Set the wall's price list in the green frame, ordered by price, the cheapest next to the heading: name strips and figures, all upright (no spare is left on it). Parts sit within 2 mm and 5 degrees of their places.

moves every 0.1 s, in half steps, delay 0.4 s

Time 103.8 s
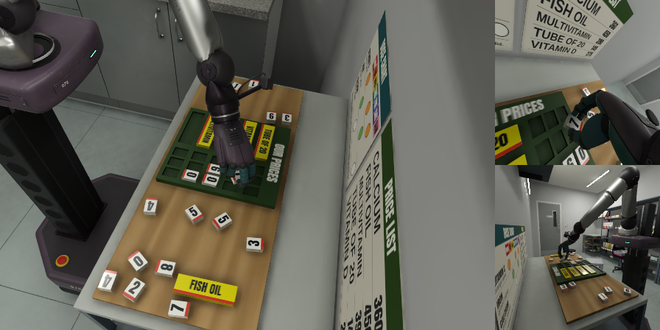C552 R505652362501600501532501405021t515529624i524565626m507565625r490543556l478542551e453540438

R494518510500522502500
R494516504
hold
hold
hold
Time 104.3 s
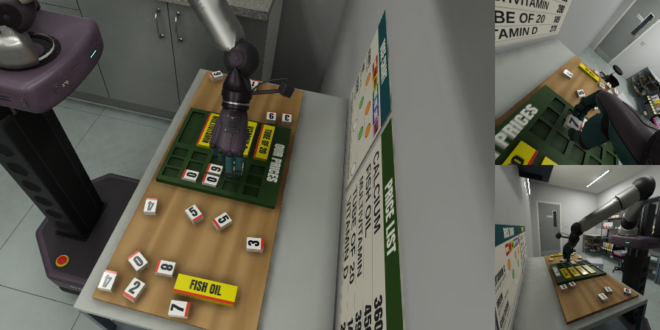C552 R502654368501600500481500402021t515529624i524565626m507565625r490543556l478542551e454557453

hold
hold
hold
R498500498
R498500496
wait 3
R498504498500502500500
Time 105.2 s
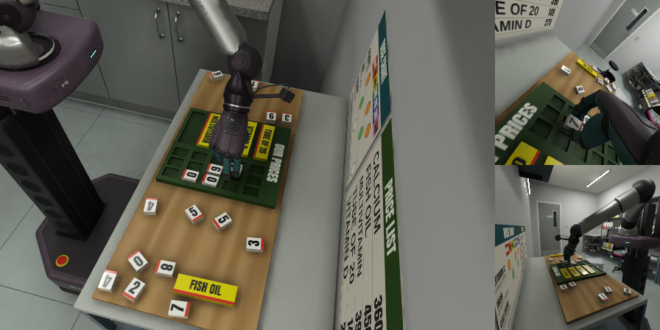C552 R502656369500600499478500402021t515529624i524565626m507565625r490543556l478542551e455558453

R498508496
R498514496500504500500
R498514496
R498514498
R498512498
R498510498
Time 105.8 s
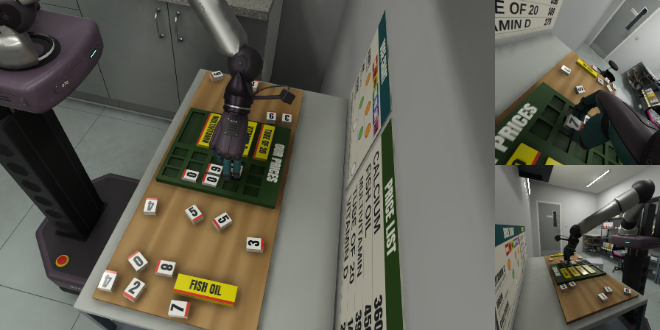C552 R502657368500600499477500403021t515529624i524565626m507565625r490543556l478542551e455559452

R498506498
hold
hold
hold
hold
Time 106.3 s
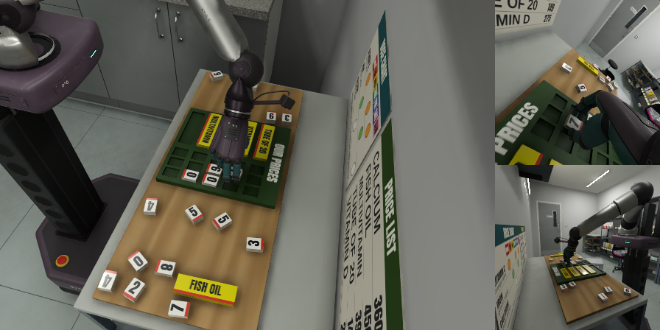C552 R502659368500600499476499403021t515529624i524565625m507565625r490543556l478542551e456561452

hold
R498500500
hold
hold
Rt501510498i499495499m499494498
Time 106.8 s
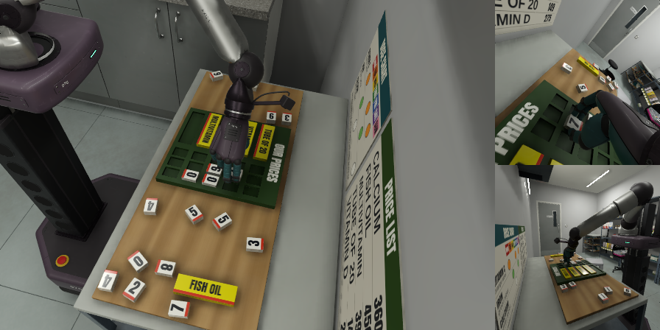C552 R502660368500600499476499403021t515529624i524565625m507564625r490543556l478542551e456561452

Rt500499500i500499500m500499500
Rt500498500i500502500m500502500
Rt500496500i500504500m500504500
Rt500497500i500504500m500504500
Ri500503500m500503500
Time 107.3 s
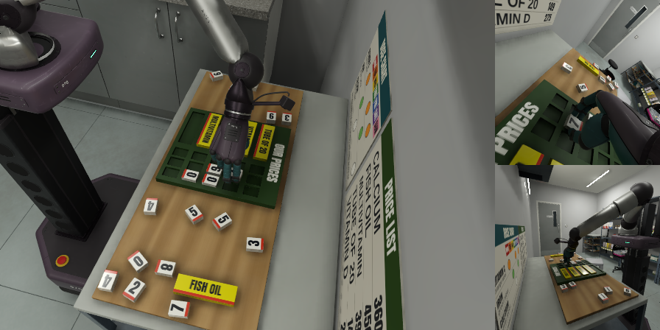C552 R502660368500600499476499403021t515528624i524565626m506565626r490543556l478542551e456561452

Rr500498504l500498504
Rl500499503
R496496498r500498507l501498506
R496490498r500500504l500500503
R496480498r500500504l500500503
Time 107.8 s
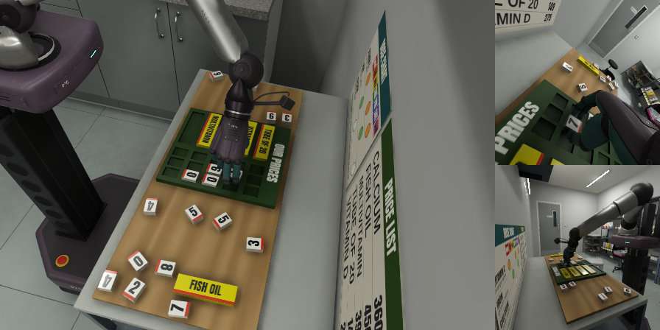C552 R502660368500600499476499403030t515524625i524569626m506569626r490543556l478542551e456561452

R498470498r500500502l500500502
R500466492502498500500t500497500i500503500m500503500r500500502
R503470482r500500502
R508478458500494500500l501500501
R516488429500492500500r500499501
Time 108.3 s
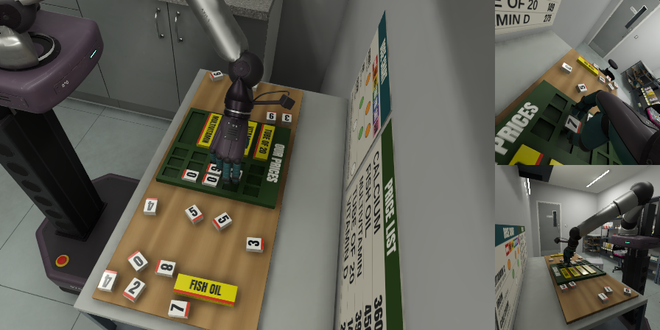C552 R502658368500600499476499403031t515524625i524570626m506570626r490541563l478540557e456559452

R523492401500488500500r500499501
R528496381500486500500l500499501
R529498369500486500500
R531500365500484500500
R529502371500486498500
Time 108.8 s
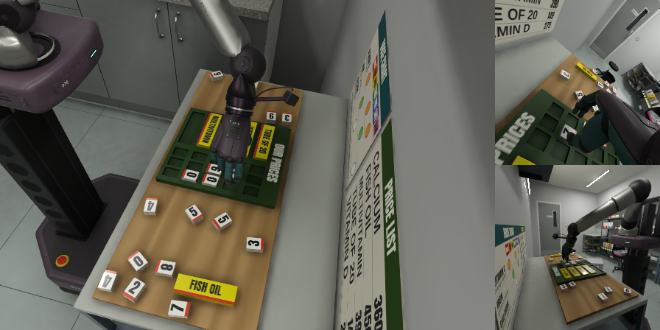C552 R504654363500600500479500402036t514521625i524573626m507573626r490541565l479540559e457557448

R526508385500486498500
R519512407500490498500
R513518435500492498500
R508518460
hold
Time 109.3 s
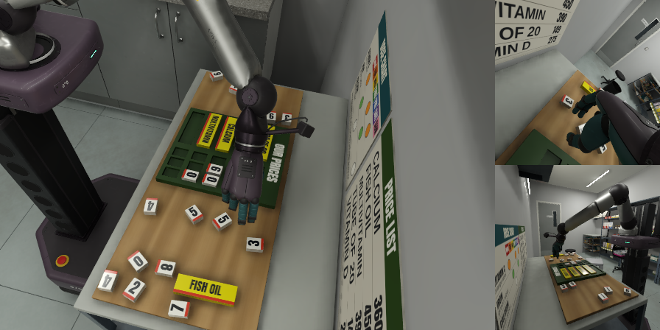C552 R511654338499600500489500401037t514521625i524573626m507573626r490540566l479539560e465558428

R500504492
R498500498
hold
hold
R498516500
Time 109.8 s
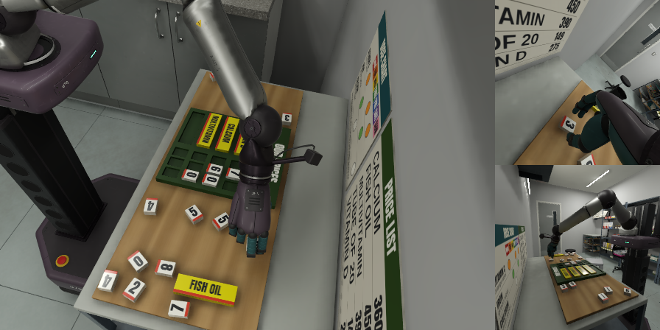C552 R514657324500600500494500400037t514521625i524573626m507573626r490540566l479539560e468561415

R500532500
R500538500
R498530498t501507500i500493500m500493500
Rt501503500i500497500m500498500
Rt501509498i500495499m500495498r500500499l500500499
Rt500505500i500494500m500494500r500501500l501500500
